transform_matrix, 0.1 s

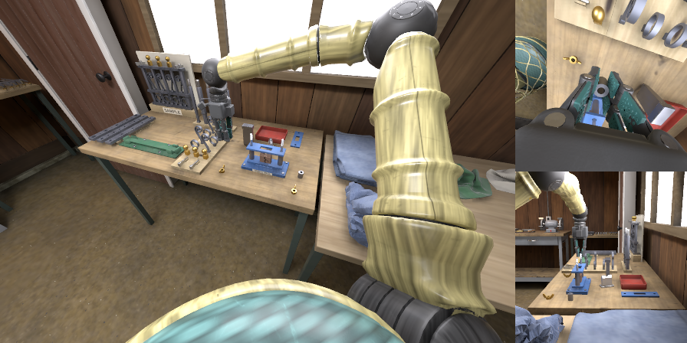R 771 -136 139, -1 -1 -100, 76 -65 0, 17. Base. Head -21 42. Camera 128 -30 513, 69 -27 -67, -37 -93 0
matrix: 0.648 0.762 -0.006 0.771 0.762 -0.648 -0.010 -0.136 -0.012 0.002 -1.000 0.139; gripper: 0.017
base: 0.000 0.000 0.000
head: -0.375 0.739

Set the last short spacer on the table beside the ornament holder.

matrix: 0.649 0.761 0.001 0.776 0.761 -0.648 -0.004 -0.129 -0.002 0.003 -1.000 0.086; gripper: 0.008
